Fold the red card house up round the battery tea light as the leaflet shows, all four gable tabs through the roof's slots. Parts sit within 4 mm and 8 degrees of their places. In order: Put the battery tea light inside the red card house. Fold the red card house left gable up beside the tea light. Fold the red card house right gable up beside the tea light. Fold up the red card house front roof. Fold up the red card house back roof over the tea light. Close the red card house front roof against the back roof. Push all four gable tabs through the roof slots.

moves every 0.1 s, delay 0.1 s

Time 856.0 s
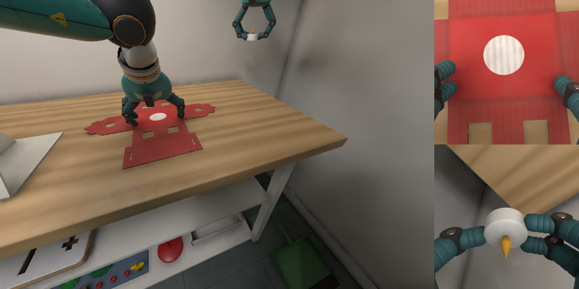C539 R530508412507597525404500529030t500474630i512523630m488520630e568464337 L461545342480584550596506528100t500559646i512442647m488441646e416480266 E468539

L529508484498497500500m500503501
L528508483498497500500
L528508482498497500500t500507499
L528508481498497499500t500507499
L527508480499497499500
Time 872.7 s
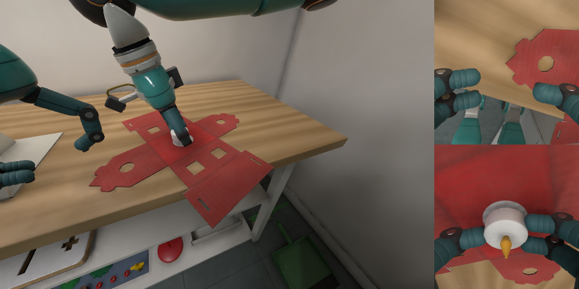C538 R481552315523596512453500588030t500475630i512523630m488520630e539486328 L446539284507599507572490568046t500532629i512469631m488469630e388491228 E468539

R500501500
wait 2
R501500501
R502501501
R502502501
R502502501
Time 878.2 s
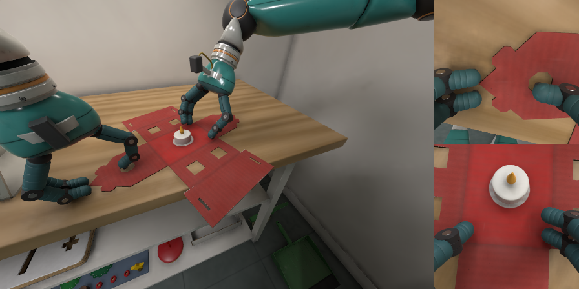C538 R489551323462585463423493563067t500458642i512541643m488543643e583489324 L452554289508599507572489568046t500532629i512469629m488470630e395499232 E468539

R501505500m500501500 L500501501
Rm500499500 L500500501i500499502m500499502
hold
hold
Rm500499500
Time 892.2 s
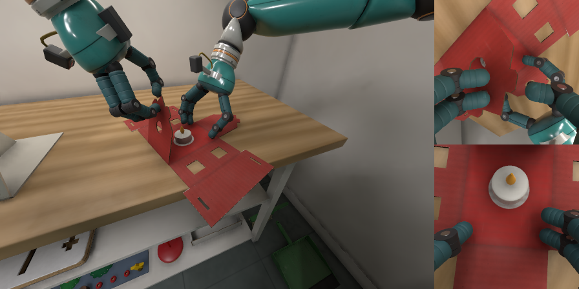C538 R489551323462585463423493563067t500457641i512541643m488541642e582489324 L471532315530591527507469595031t500525630i512478631m488478631e406501243 E468539

L500503492495526517500t500497500i500505500m500505500
L501503493495525516500t500496500i500505500m500505500
L501503493494523514500t500496499i500505500m500505500
L500503493494521511500t500496499i500505500m500505500
Rt500500501 L499503494494518509500t500496500i500505500m500505500
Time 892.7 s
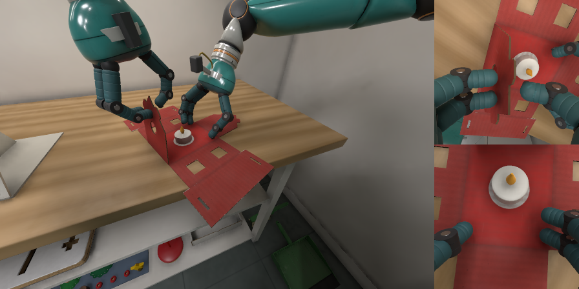C538 R489551323462585463423493563067t500458641i512541643m488541643e583489324 L471533310510599509556487582019t500521630i512485631m488485631e411490253 E468539

L498502496495514508500t500496500i500505500m500505500
L499501497496510506500t500496500i500505500m500505500
L498501497497506503500t500495500i500505500m500505500
L497501497498503501500t500495500i500505500m500505500
R500504498 L497501498499501501500t500495500i500505500m500505500
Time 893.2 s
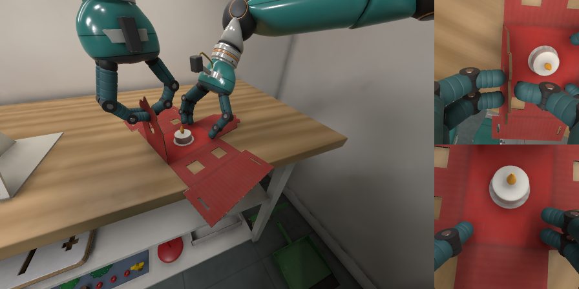C538 R489551323462585463423493563066t500458642i512541643m488541643e583489324 L470534307500600500573500569006t500515630i512492631m488492631e415486257 E468539

L498500498t500495500
L498500499t500495500
Lt500496496i500504497m500504497
Rt500499500 Lt500491493i500509494m500509494
R500505499m500499500 Lt500486489i500513491m500513491
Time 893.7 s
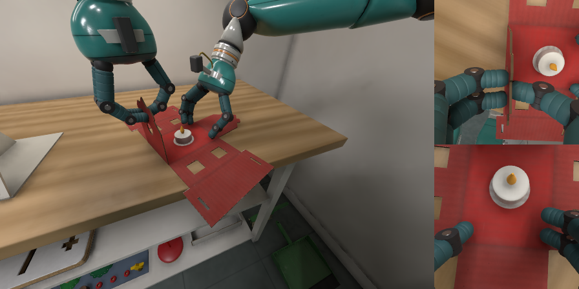C538 R489551323462585463423493563066t500458642i512541643m488541643e583489324 L469534306500600499573501568000t500510630i512495631m488495631e414486257 E468539

Lt500487490m500512492
Rt500499500 Lt500486490i500513492m500513492
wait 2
R501500498
R502493499500502499500t500502497i500496494m500496494
R506483504501509497500t500508492i500490488m500495493
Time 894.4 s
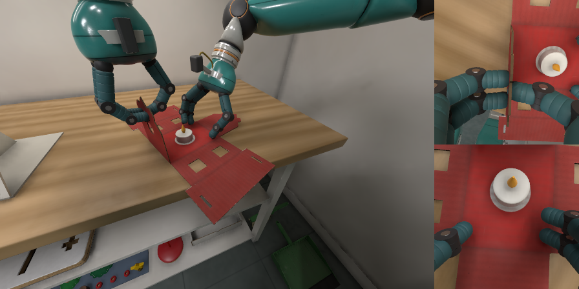C538 R490550323462585463423493564067t500457642i512541643m488541643e583489324 L469534306500600499573501568000t500510629i512496630m488496630e414486257 E468539

R512476510502516494500t500510488i500495493m500496493 L500500499
R515479513502522492500t500504495i500496493m500496493
R514486513500526491500i500498497m500496495
R512494511498527491500t500498501m500496496
R510501510497527490500t500500499
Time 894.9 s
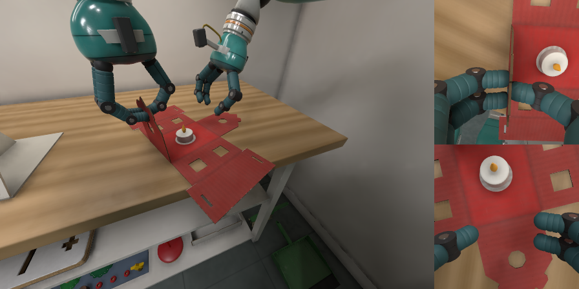C538 R496541329463590479451500587050t500465633i512532631m488532632e590480324 L469534306500600499573501568000t500510629i512496630m488496630e414486256 E468539

R510504509496527490500t500502497
R510504509496528490500t500503497
R510504509496528490500t500505501i500495499m500495499
R509504509496528490500t500500501i500500499m500500499
R509504509496527490500t500501499m500501500e495495503
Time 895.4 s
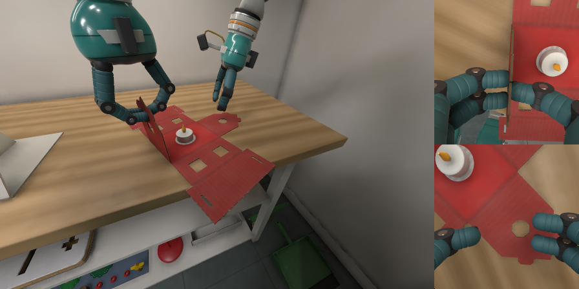C538 R502543334472595489502512599044t500468631i512529631m488529630e591477324 L469534306500600499573501568000t500510629i512496630m488496630e414486256 E468539

R509504509496527490500i500502500
R509503509496528490500 L500500500
R509504508496527490500
R509504509496527491500
R508505508496525491500
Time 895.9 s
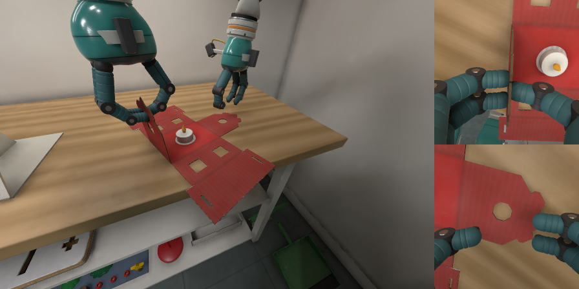C538 R507545339486599493553514584045t500468629i512531630m488531630e587476325 L469534306500600499573501568000t500510629i512496630m488496630e414486256 E468539

R506510506498517494500
R503514503499509497500
R502515501
R500513500
R500509500
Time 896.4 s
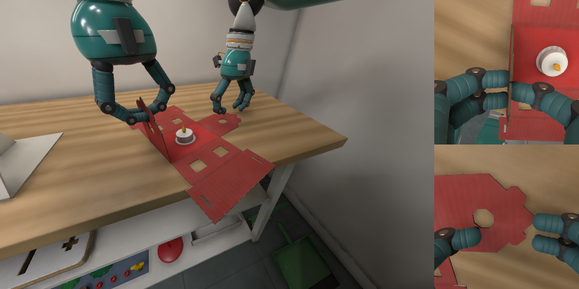C538 R509552341492599492572512569046t500468629i512531630m488531630e585480326 L469534306500600499573501568000t500510629i512496630m488496630e414486256 E468539

R500506500
R500504500
hold
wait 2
L500501500
L500503500
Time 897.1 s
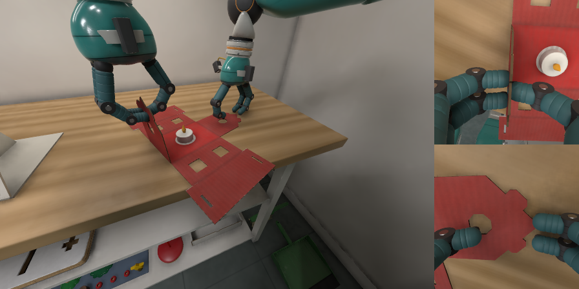C538 R509554342492599492571512569046t500468629i512531630m488531630e585481326 L469534306500600499573501568000t500510629i512496630m488496630e414486256 E468539

L500504500
L500505500
hold
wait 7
R500500501
R500501502
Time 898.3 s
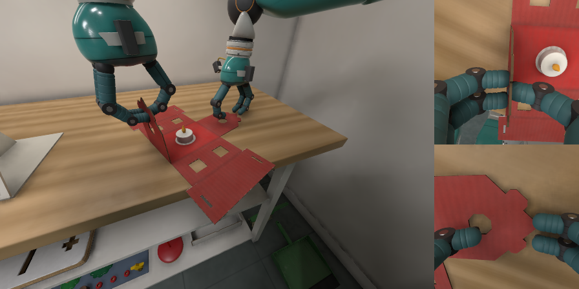C538 R509554342492599492571512569046t500468629i512531630m488531630e585481326 L469535306500600500573500568000t500510629i512496630m488496630e414486256 E468539

R500502502500501499500
R500502502
R501502503 L499504499
R501502503501500500500
hold
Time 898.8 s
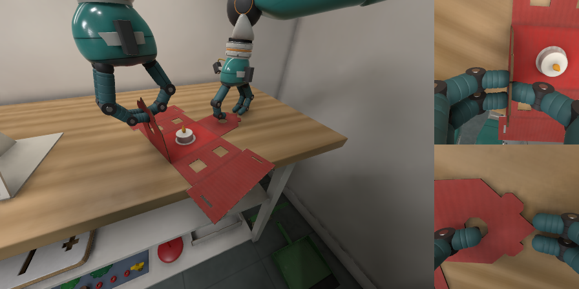C538 R510555343493599492572511569046t500468629i512531630m488531630e584481326 L469535306500600500573500568000t500510629i512496630m488496630e414486256 E468539

R500501501 L500504500
R500502500
R500502500
hold
R500501501
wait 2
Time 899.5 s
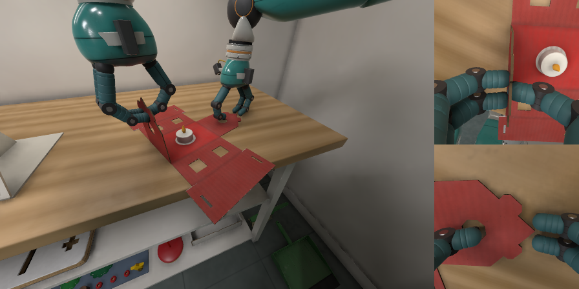C538 R510555343493599493572510569045t500468629i512531630m488531630e584481326 L469535306500600500573500568000t500510629i512496630m488496630e414486256 E468539

hold
hold
Lt500486492
hold
hold
R500501500m500500501
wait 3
R499501499
R498501498m500501501
R497501497499500500500
hold
R498501498
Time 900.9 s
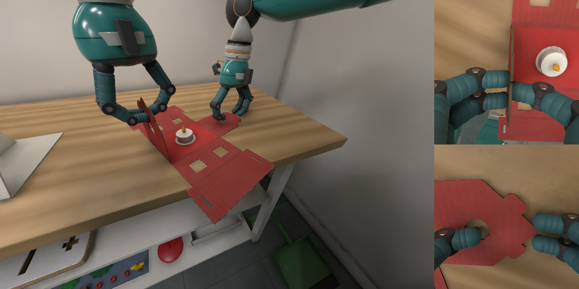C538 R509555342493599492572510569046t500468629i512531630m488531631e584482326 L469535306500600500573500568000t500510629i512496630m488496630e414486256 E468539

R498501498
R498501498
R498501499
R498501499
R498501499
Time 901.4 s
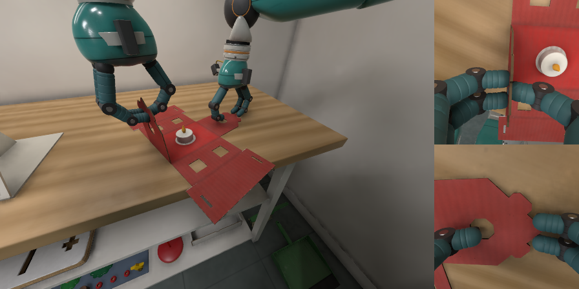C538 R508555341493599492572510569046t500468629i512531630m488532631e583482326 L469535306500600500573500568000t500510629i512496630m488496630e414486256 E468539

R497502498
Rm500499500
R500500501
R500501501i500498500
Rm500498500
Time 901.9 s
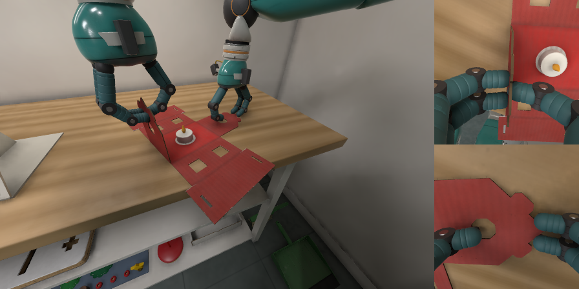C538 R508555341493599492572510569046t500468629i512532631m488532631e583482326 L469535306500600500573500568000t500510629i512496630m488496630e414486256 E468539

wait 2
Rm500498500
Ri500498500
R499498500
R499495499
R498490498i500498500m500498500 L499505499
R498488498m500497500
R498491499
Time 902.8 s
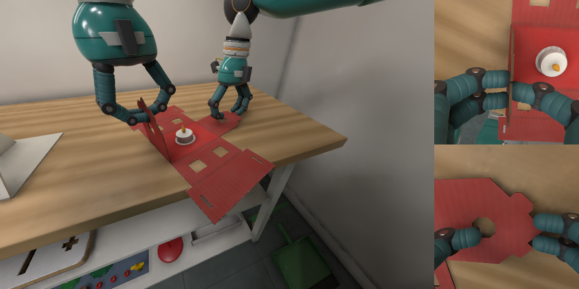C538 R508553341493599492572510568046t500468629i512532631m488532631e583481326 L469535306500600500573500568000t500510629i512496630m488496630e414486256 E468539

L500504500
hold
L500505500
R498498499i500497499
R497493498500499501500m500496499 L499504499
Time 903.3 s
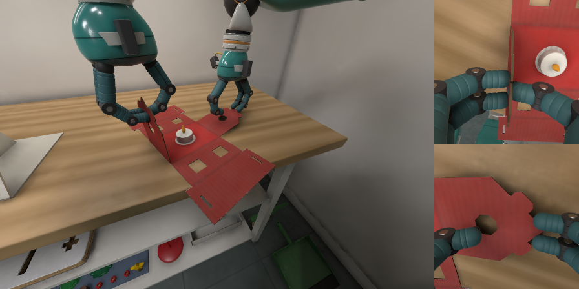C538 R508551341493599492572511568046t500468629i512532631m488532631e583480326 L469535306500600500573500568000t500510629i512496630m488496630e414486256 E468539

R495486496499499502500
R492477494497500503500
R489471491496500505500
R487471487494499507500m500496499
R484472485491499509500i500497499 L500505500
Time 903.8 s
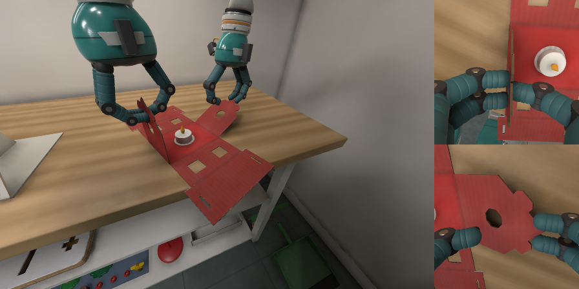C538 R505541338488599489571516568046t500468629i512531631m488531631e584477326 L469535306500600500573501568000t500510629i512496630m488496630e414486256 E468539

R482475483489500511500
R481481482488499513500
R482490481489495514500
R484498482492491514500m500500501
R490501485497485515500i500500501m500502500
